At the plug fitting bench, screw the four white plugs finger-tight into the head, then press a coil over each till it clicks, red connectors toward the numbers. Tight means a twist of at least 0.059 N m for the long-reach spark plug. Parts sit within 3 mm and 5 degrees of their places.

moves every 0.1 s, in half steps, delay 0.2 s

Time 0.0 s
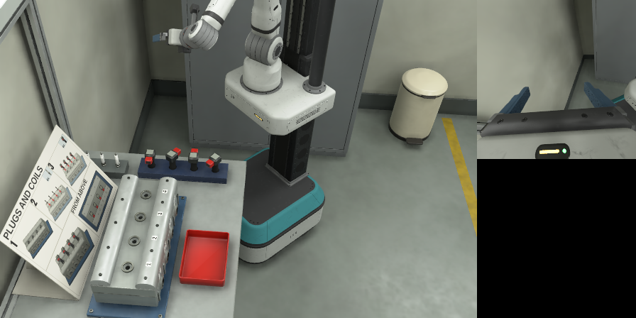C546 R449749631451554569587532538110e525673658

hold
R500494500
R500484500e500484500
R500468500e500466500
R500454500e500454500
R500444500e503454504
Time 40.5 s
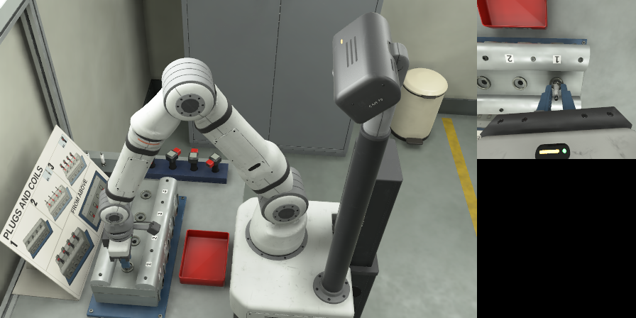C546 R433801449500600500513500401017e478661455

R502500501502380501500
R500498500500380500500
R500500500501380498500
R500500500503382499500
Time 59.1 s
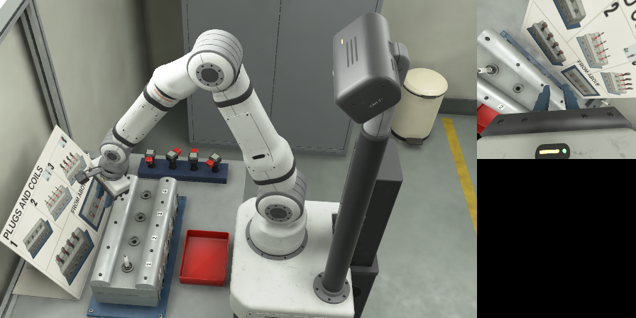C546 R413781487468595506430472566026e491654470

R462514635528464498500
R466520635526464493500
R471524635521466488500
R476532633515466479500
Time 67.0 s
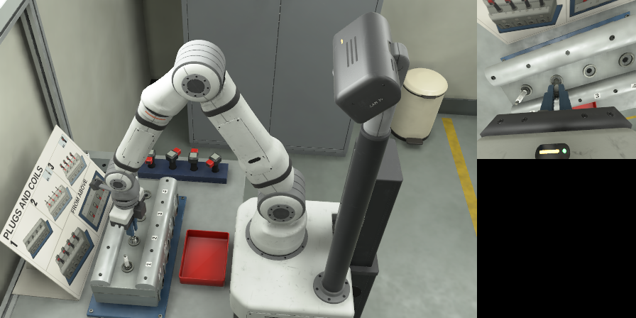C546 R434797470500600500530500596009e482658466

hold
R503506499
hold
hold
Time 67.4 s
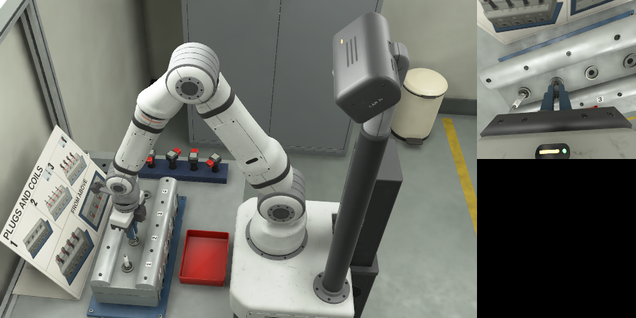C546 R434799470500600500530500596009e480660466

R503506499500546500500
R503506499500592500500
R503506499500618500500
R503506499500620500500
R503506499500620500500
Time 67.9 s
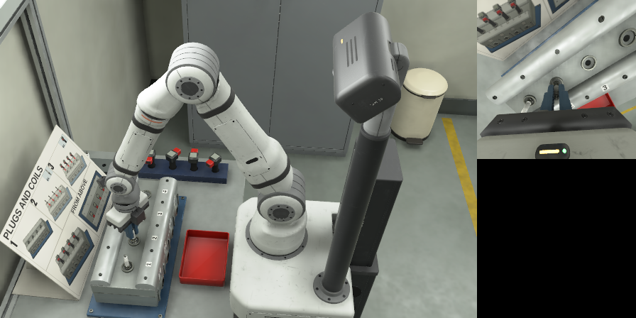C546 R434799470500600500564500577009e480660466

R501506498500620500500
R501506498499622502500
R501506498499622502500
R499506497497622501500
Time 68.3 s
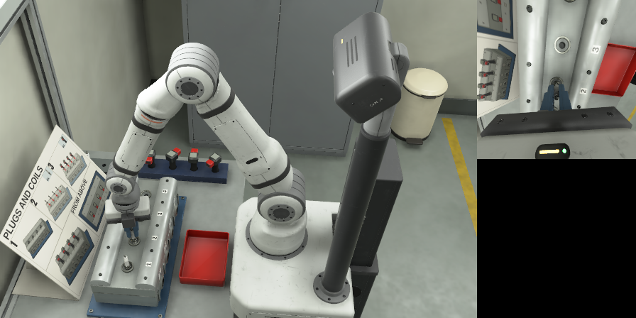C546 R434799470500600501600500505009e480660466

R499506497497620501500
R499506497499620502500
R498506499500620500500
R498506499499620502500
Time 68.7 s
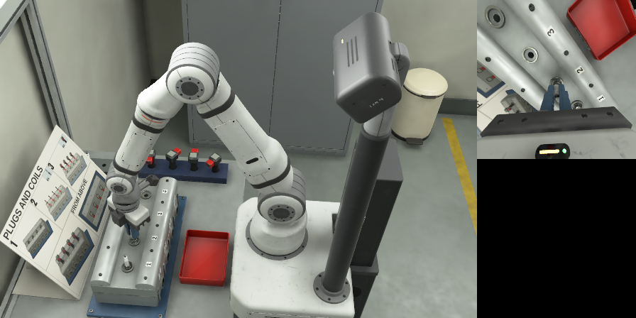C546 R435799470500600500570500429009e480660466

R498506499499622502500
R498506499499622502500
R497506501499622502500
R497506501499620502500
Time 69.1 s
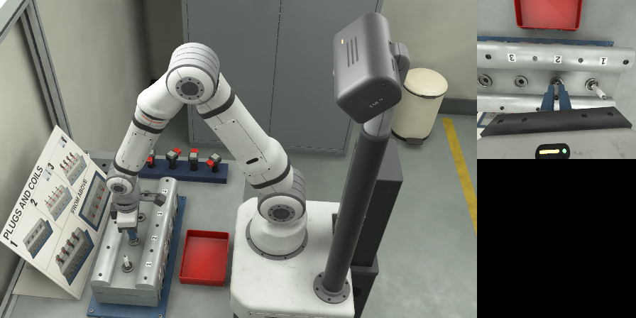C546 R435799470501600500495500400009e480660466

R497506501499620502500
R497506501499620502500
R496506503499622502500
R498506504499622502500
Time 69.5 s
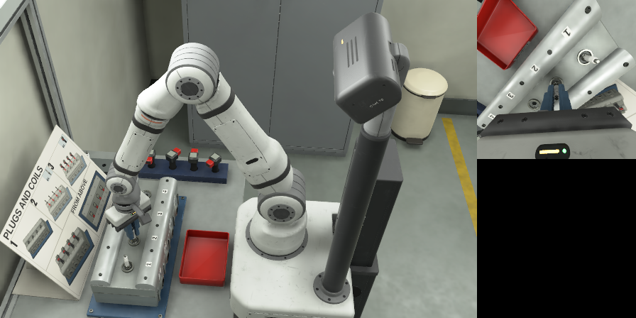C546 R435799469500600500423500437009e480660466

R498506504500622500500
R498506504500620500500
R501506503499620502500
R501506503499620502500
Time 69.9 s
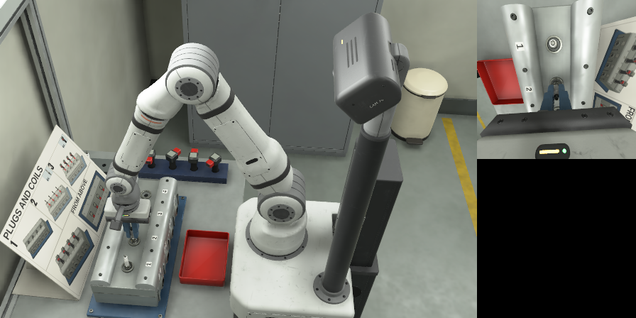C546 R434799469500600500401500515009e480660466

R501506503500622500500
R501506503500622500500
R501506503500614500515
R501504503500574500508
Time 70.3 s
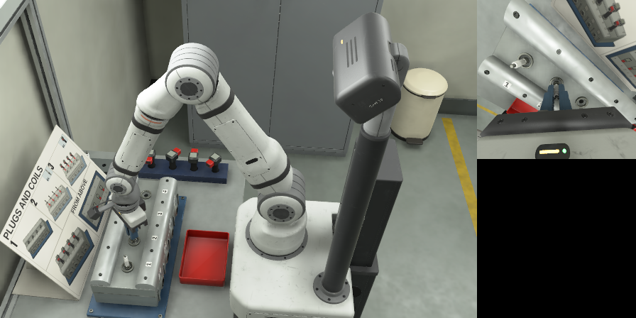C546 R434800469500600500444500583009e480660466

R499502502500522500500
R498498499502458501500
R500496500502410501500
R500498500500386500500
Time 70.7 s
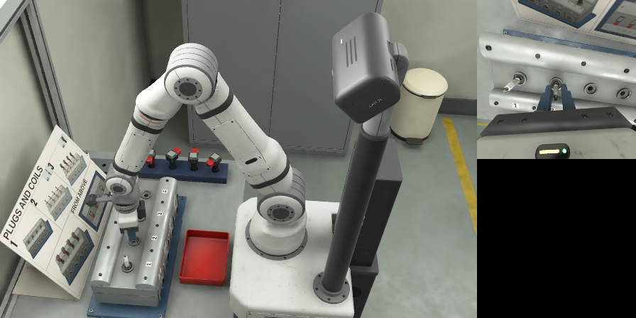C546 R434800470500600500480500598017e479660466

R500500500500382500500
R500500500500382500500
R501498498500380500500
R500498500500380500500
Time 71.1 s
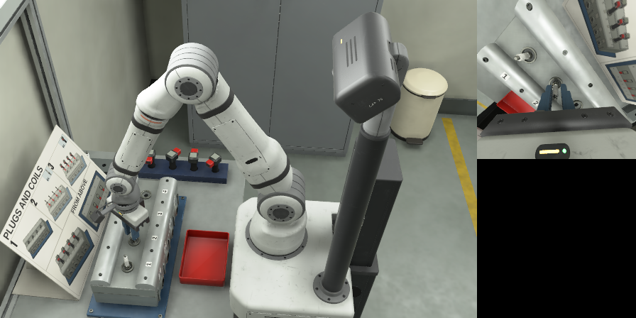C546 R434800470500600500417500556017e480660466

R500500500500380500500
R500500500500382500500
R500500500501382498500
R500500500502380501500
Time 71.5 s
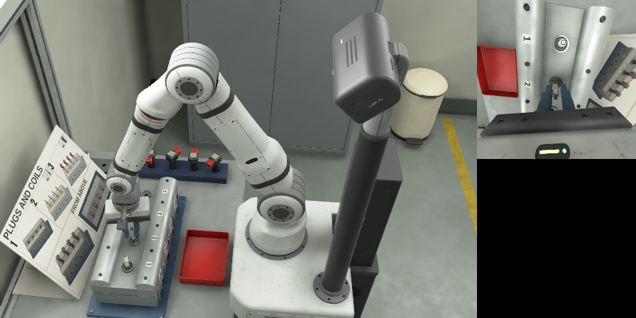C546 R434800470500600499403500476017e480660466

R500500500500380500500
R502500501500380500500
R500500500501380498500
R500500500502380501500
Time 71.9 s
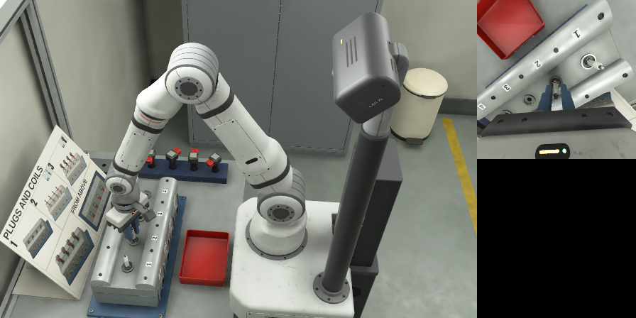C546 R434800470500600499452499412017e480660466

R500500500502382501500
R502500501500382500500
R500500500501380498500
R500500500500380500500
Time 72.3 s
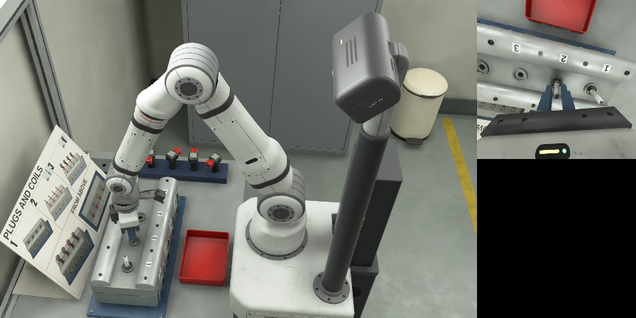C546 R434800470500600500532500405017e480660466

R500500500500382500500
R500500500500382500500
R500500500502380501500
R500500500502380501500
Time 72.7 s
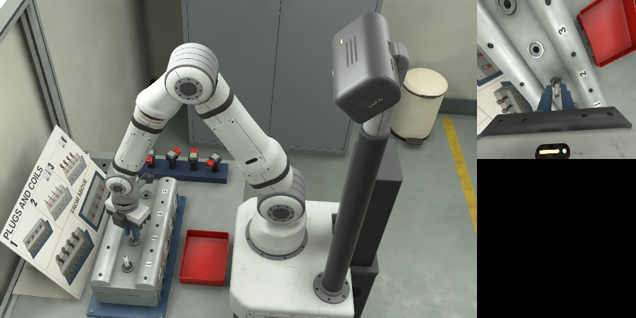C546 R434800470501600500592499460017e480660466

R500498500500380500500
R500498500500382500500
R500500500500388500483
R500500500500426500500
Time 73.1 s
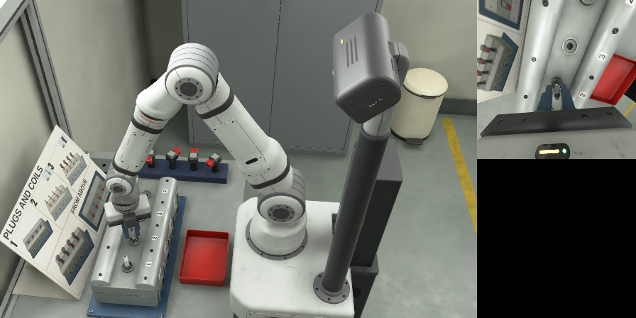C546 R434800470500600500591500541017e480660466

R500500500500468500500
hold
hold
hold
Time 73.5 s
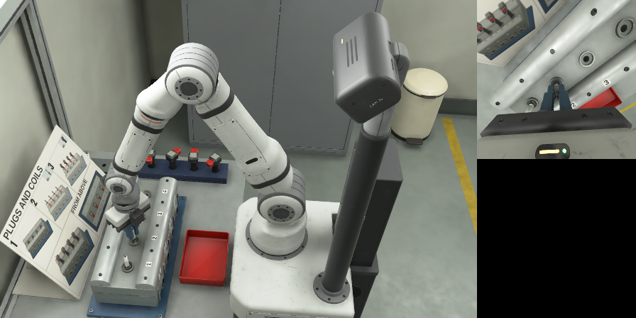C546 R434800470500600500565500576009e480660466

hold
R498500499500546500500
R498500499500592500500
R498500499500618500500
R498500499500622500500
R498500499500622500500
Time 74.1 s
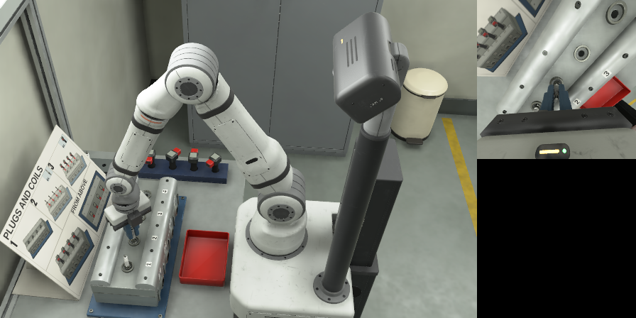C546 R434800470500600500584500554009e480660466

R498500499500622500500
R498500499500622500500
R498500499499622502500
R498500499499622502500
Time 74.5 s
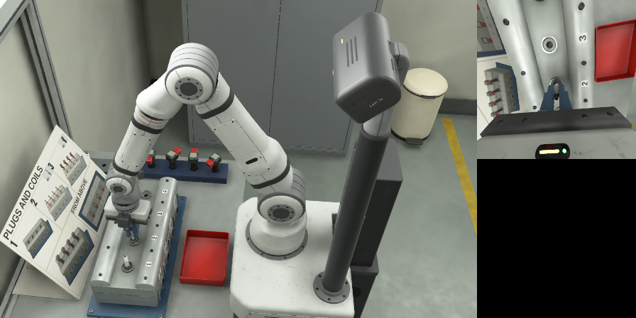C546 R434800470501600500597499475009e480660466

R496500500500622500500
R496500500500622500500
R496500500499622502500
R496500500499620502500
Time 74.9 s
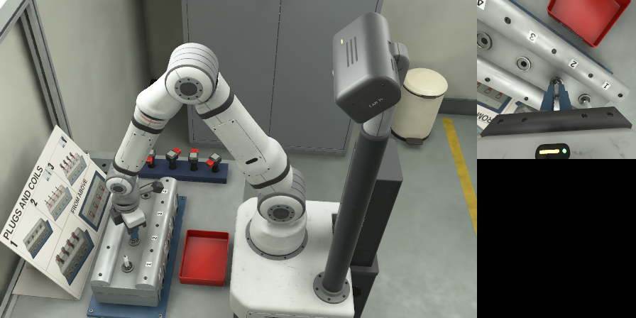C546 R434800470501600500546500411009e479660466

R496500500499620502500
R496500500499622502500
R496500500499622502500
R497500501499622502500
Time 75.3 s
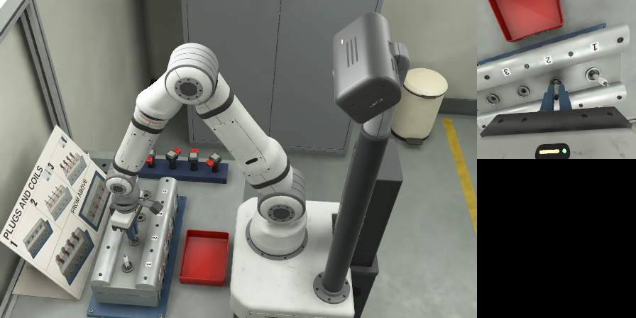C546 R435800470501600500465500406009e479660466

R497500501499620502500
R497500501499620502500
R497500501499622502500
R497500501502622501500
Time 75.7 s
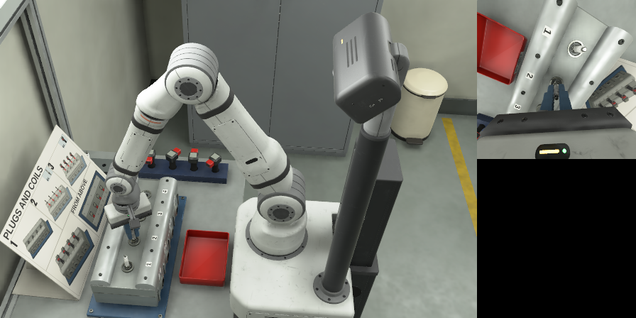C546 R434800469501600499407500463009e479660466

R497500501500620500500
R497500501499620502500
R497500501501622503500
R497500501499622502500
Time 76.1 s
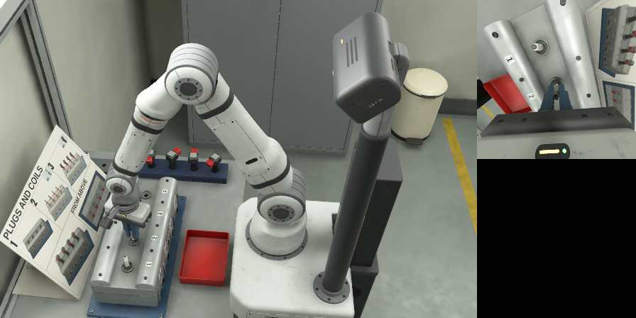C546 R434800470500600500410501544009e479660466

R497500501499612502515
R497500501500574500508
R500500500502522501500
R502500501502458501500
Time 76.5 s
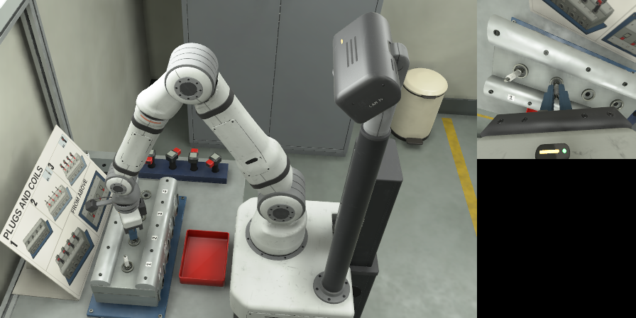C546 R434800470500600500471500596012e479660466

R502500501500410500500
R500500500500386500500
R500500500500382500500
R501500498500380500500
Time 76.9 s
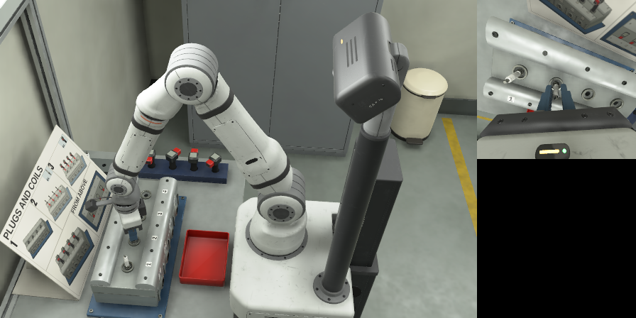C546 R434800470500600500455500589017e479660466

R500500500500380500500
R500500500500380500500
R500500500500382500500
R502498501500382500500
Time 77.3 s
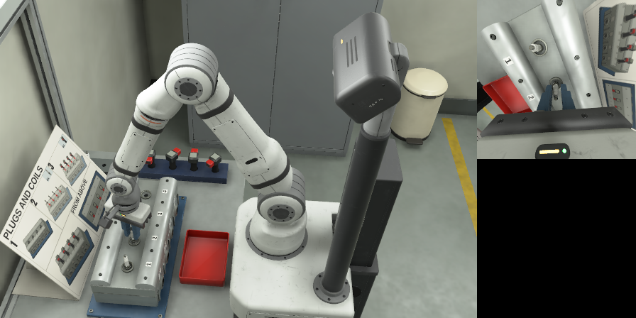C546 R434800470500600500404500527017e479660466

R500498500500380500500
R500500500502380501500
R500500500502380501500
R502500501503380499500
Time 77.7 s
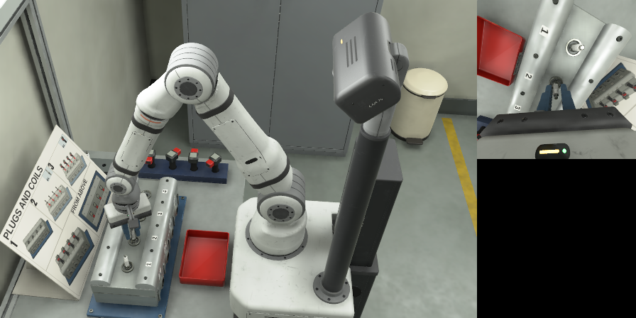C546 R434800470500600499415499448017e480660467

R500500500501382498500
R500500500501382498500
R500500500500382500500
R500498500500380500500
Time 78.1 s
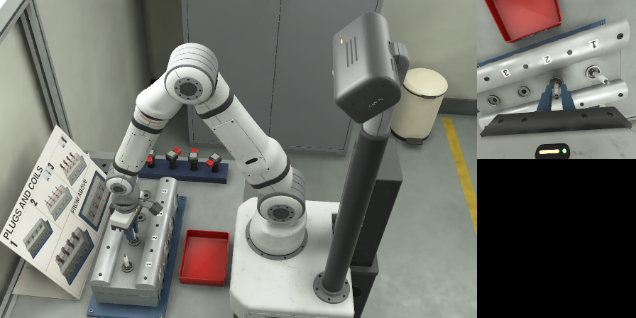C546 R434800470500600500482500402017e479660466

R500500500500380500500
R500500500500380500500
R500500500500382500500
R500498500502382501500
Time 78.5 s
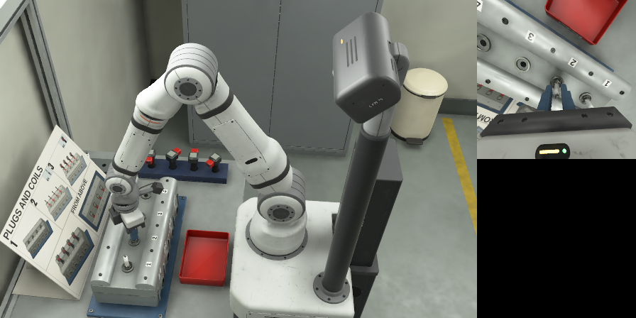C546 R434800470501600500560500420017e479660466

R500500500502380501500
R500500500500380500500
R500500500500380500500
R500500500500382500500
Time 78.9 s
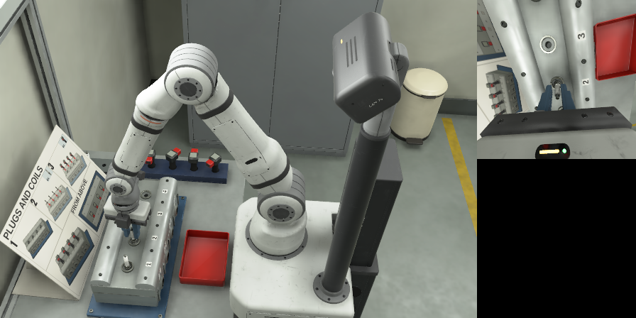C546 R434800470500600500600500491017e479660466

R502500501502388501483
R500500500500426500500
R500498500500468500500
hold
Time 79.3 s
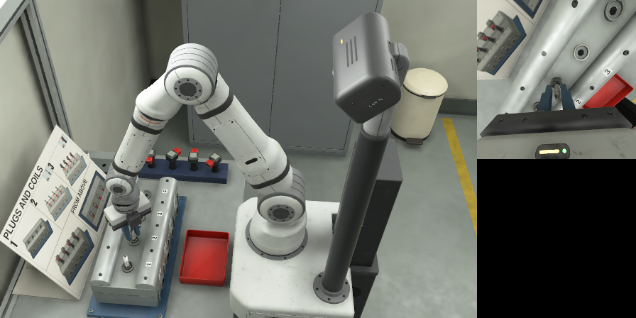C546 R434800470500600500575500566017e479660466

hold
hold
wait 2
R498500499500546500500
R498500499500592500500
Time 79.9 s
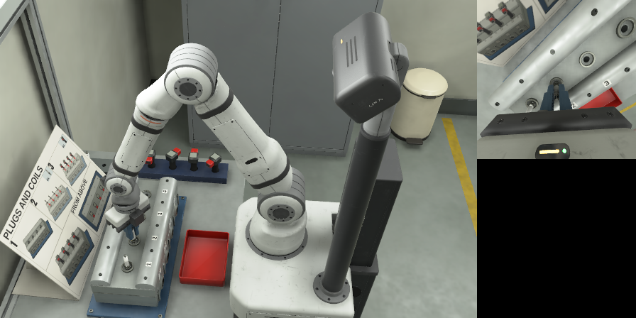C546 R434800470500600500565500576009e479660466

R498500499500618500500
R498500499500620500500
R498500499500622500500
R498500499499622502500
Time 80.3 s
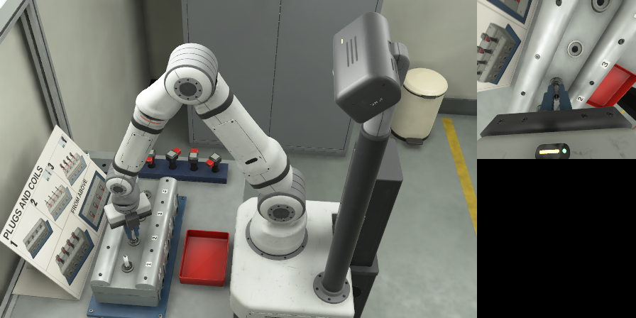C546 R434800470500600500593499536009e479660466

R496500498499622502500
R496500498500622500500
R496500498499622502500
R496500498499622502500
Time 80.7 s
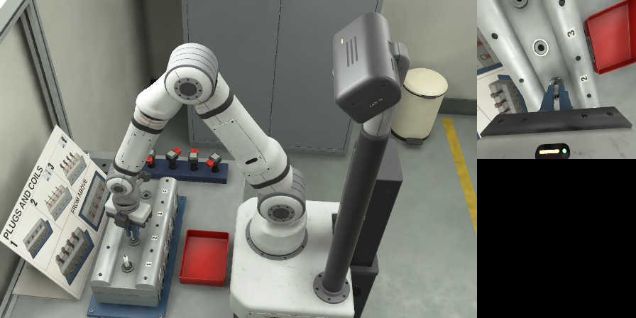C546 R435800470501600500589500455009e479660466

R496500498499620502500
R496500500499620502500
R496500500499622502500
R496500500499622502500
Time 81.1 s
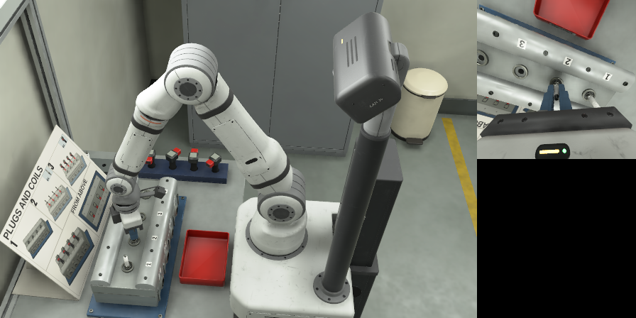C546 R435800470501600500527500404009e479660466

R496500500499622502500
R495500502499622502500
R495500502499622502500
R495500502501622503500
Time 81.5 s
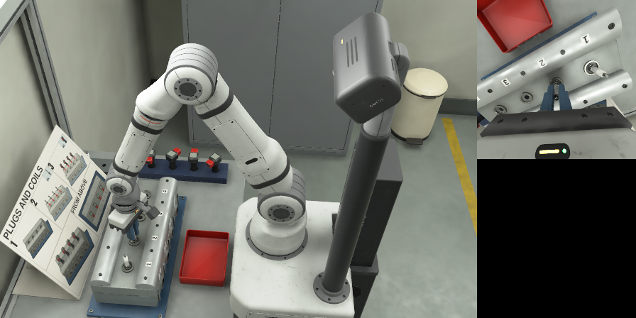C546 R435800469501600500447500415009e479660466

R496500503501622503500
R496500503499622502500
R496500503499622502500
R496500503501620503500
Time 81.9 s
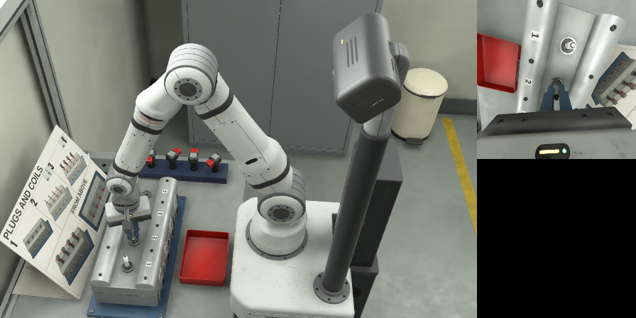C546 R434800469500600500401500483009e479660466

R498500504500620500500
R498500504499622502500
R499500502502622501500
R499500502500614500514
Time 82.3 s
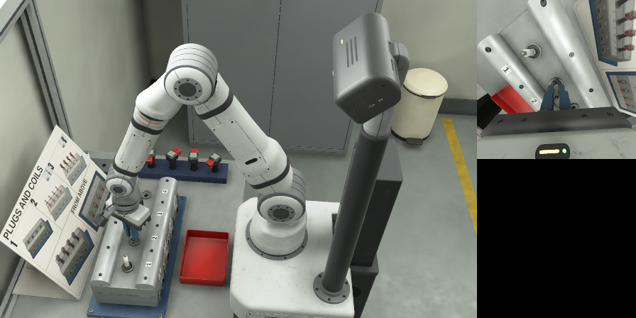C546 R434800469500600499421501561009e479660466

R499500502500574500508
R499500502502522501500
R500500500502458501500
R501500498500410500500
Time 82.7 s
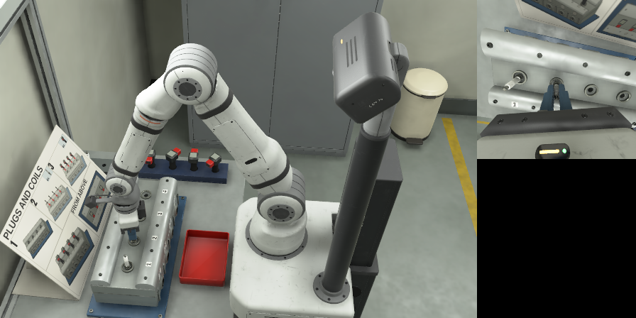C546 R434800470500600500482500598014e479660466

R500498500500386500500
R500500500500380500500
R502500501500380500500
R502500501500380500500
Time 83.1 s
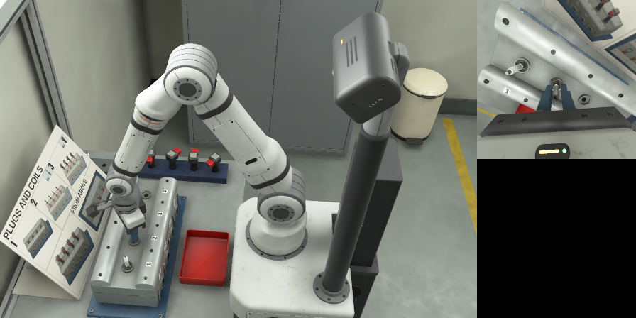C546 R434800470500600500438500578017e479660466

R500498500500382500500
R500500500500382500500
R500500500500380500500
R500500500500380500500
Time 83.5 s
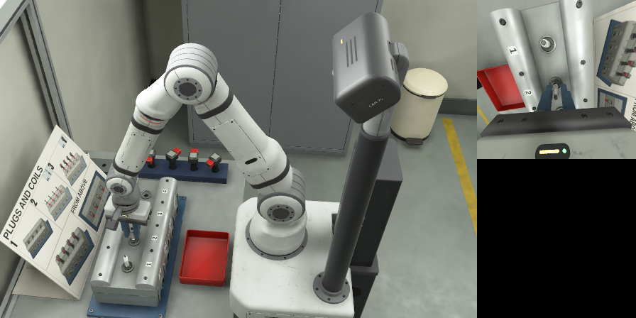C546 R434800470500600500400500507017e479660466

R500500500502380501500
R500500500502380501500
R500500500501380498500
R500498500501382498500
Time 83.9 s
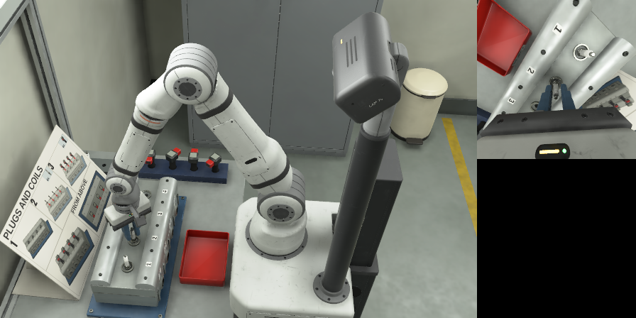C546 R434800470500600499428499431017e479660466

R500500500500382500500
R503500499500382500500
R502500501500380500500
R500500500502380501500
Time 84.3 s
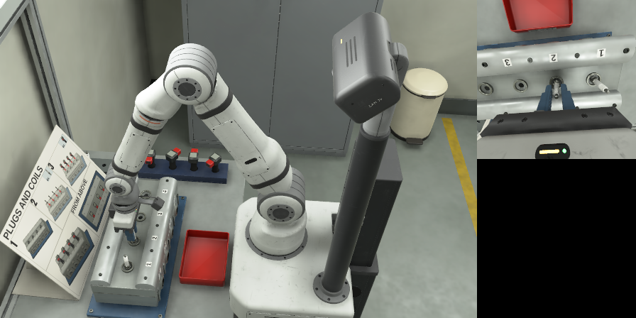C546 R434800470500600500502500400017e479660466

R500500500502380501500
R500498500500380500500
R500498500501382498500
R499500502500382500500
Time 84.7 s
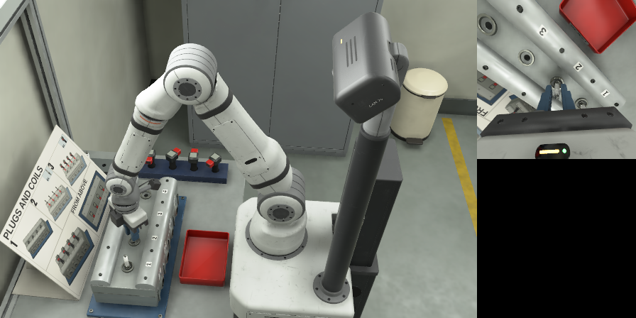C546 R434800470500600500576500434017e479660466

R500500500502380501500
R500500500500380500500
R500500500500380500500
R500500500500388500483
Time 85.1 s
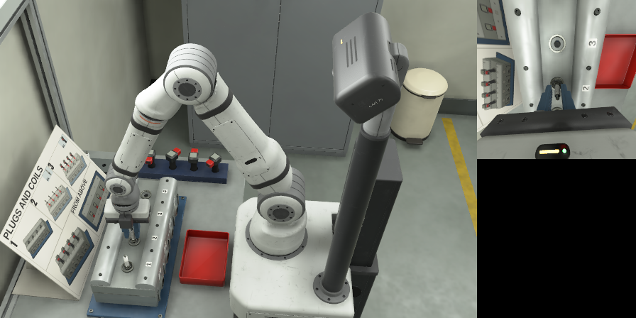C546 R434800470500600500599500512017e479660466

R500500500500426500500
R501498498500468500500
hold
hold
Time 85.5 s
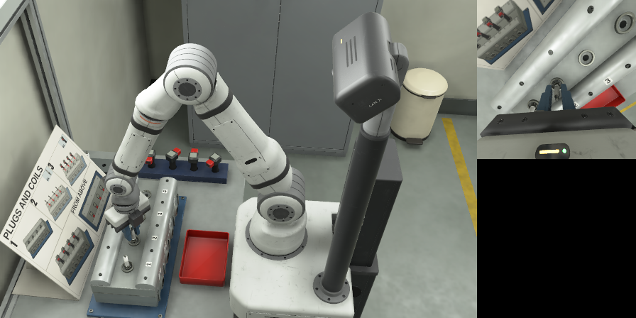C546 R434800470500600500567500574015e479660466

hold
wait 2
R500500500500548500500
R500500500500594500500
R498500499500618500500
